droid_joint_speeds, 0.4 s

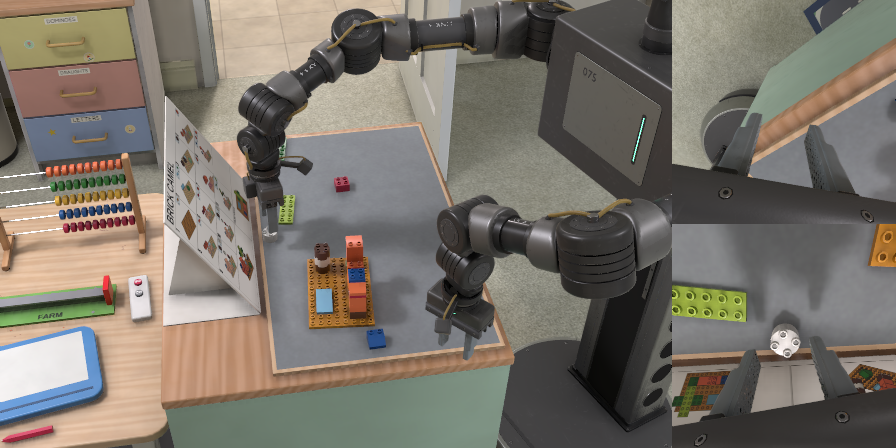R joints 91 29 -114 51 -72 16 124, 644 -391 865, 0 0 -100, 17 98 0, 48. L joints 96 12 -113 99 -68 3 18, 499 99 872, 0 0 -100, 37 -93 0, 42. Torso joints 731. Base. Camera 1137 901 2035, -34 -68 -65, -88 47 -2

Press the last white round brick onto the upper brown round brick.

[-0.01, 0.00, 0.01, -0.03, -0.01, 0.01, 0.02, 0.56, 0.00, 0.00, 0.00, 0.00, 0.00, 0.00, 0.00, 0.61, 0.000, 0.000, 0.000, 0.000]
